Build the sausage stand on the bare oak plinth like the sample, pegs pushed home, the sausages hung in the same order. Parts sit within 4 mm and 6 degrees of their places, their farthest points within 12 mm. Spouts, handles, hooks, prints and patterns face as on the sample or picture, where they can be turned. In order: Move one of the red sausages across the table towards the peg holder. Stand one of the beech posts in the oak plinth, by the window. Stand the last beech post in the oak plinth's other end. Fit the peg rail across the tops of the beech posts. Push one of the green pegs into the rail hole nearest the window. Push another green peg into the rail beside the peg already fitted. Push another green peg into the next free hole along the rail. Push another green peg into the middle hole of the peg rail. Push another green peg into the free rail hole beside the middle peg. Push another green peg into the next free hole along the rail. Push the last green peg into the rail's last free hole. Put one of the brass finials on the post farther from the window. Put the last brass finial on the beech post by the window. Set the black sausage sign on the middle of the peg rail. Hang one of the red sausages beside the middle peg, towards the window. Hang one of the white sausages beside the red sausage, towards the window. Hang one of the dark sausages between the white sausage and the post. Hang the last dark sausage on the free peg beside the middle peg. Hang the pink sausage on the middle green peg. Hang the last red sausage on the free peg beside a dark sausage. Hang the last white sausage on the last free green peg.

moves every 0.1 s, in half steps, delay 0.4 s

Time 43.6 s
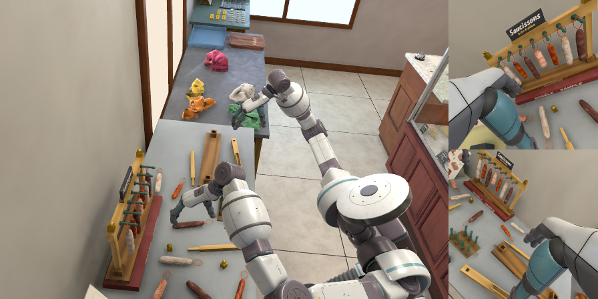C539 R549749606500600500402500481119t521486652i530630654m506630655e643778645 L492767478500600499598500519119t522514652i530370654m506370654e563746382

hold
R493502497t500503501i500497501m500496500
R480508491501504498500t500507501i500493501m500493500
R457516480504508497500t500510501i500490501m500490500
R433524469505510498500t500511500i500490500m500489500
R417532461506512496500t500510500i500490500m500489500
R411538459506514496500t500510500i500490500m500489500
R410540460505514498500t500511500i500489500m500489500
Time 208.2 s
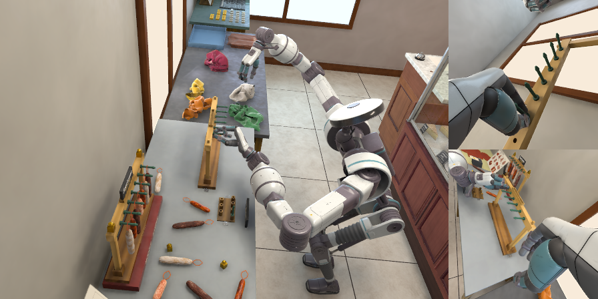C539 R554748726500600500426500433037t522529653i530587655m506586654e660756772 L512768613401502513493576436000t521453652i524431655m509444579e590781476

L498500499t500501500i500499500
L505500498t500503500i499497500
L516500499t501508500i499492500m500501503
L537500497t501510501i499490500m500500505
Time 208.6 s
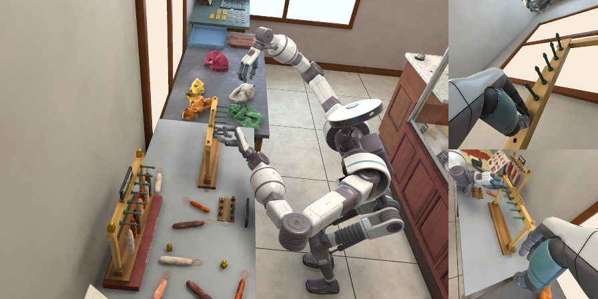C539 R554748727500600500426500433037t522529653i530587655m506586654e660756772 L512768613401502513493577436000t521454652i525429655m509444579e590780476

L554500497t501507501m500503507e510494487
L562500494501500498500i499496500m500501508e512494488
L560502490t500501500m500499505e515494483
L540514477499498493500m500499505e522500477
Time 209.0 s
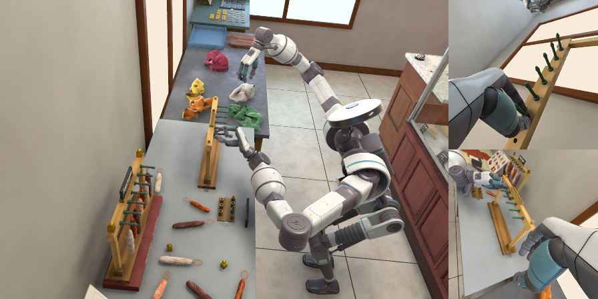C539 R553748727500600500426500433037t522529653i530587655m506586654e660756772 L514768613401502513493576436002t521458652i524426655m509445579e590780475

L515526458498494486500e530498468
L489536439497492479500m500500503e542496458
L472544427497492474500i500501500m500500503e550492455
L467546425498492471500e552488456
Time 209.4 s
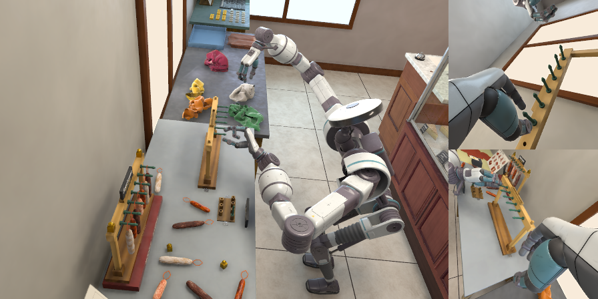C539 R554748726500600500426500433037t522529653i530587655m506586654e660756772 L526768612401502513494577436012t521465653i523418655m509446588e593780472

L468544427500492471500e548484458
L471540434501490470500
L476536438502490468500
L482526445504490469500
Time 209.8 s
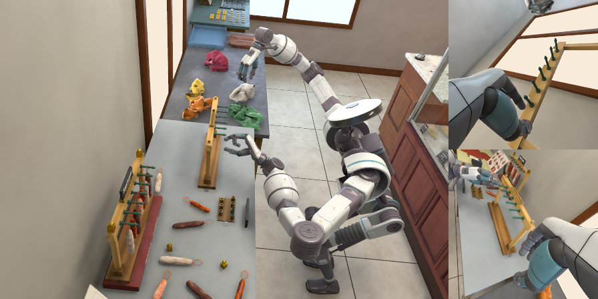C539 R553748727500600500426500433037t522529653i530587655m506586654e660756772 L525776600402516508507575435012t521465653i523418655m509446592e601779464

L484526449504490469500
L489520453506490468500e525476485
L491514458509490467500e521472488
Re502498501 L496510465509490467500e518472489
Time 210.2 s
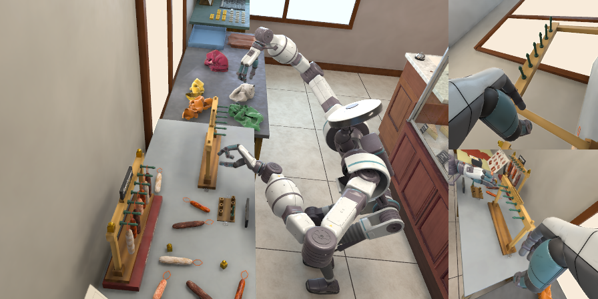C539 R553748727500600500426500433037t522529653i530587655m506586654e660756772 L519786585407537502528572436012t521465653i523419655m509446593e610776456

L502508468512490466500e517476492
L503504470513490467500e514474493
L505508471512488466500
L504502473512488466500
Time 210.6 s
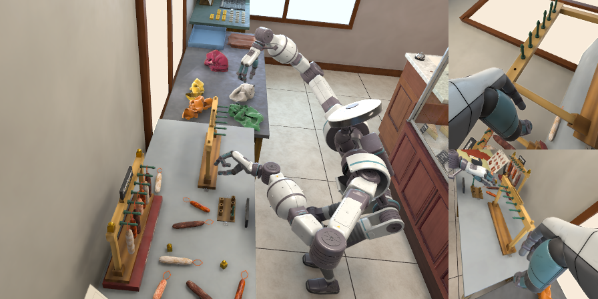C539 R554748726500600500426500433037t522529653i530587655m506586654e660757772 L517791575418558498548566442012t521465653i523419655m509446593e616772453

L504500473513488467500
L504504473513488467500
L505506471513490467500
L502504472513490467500
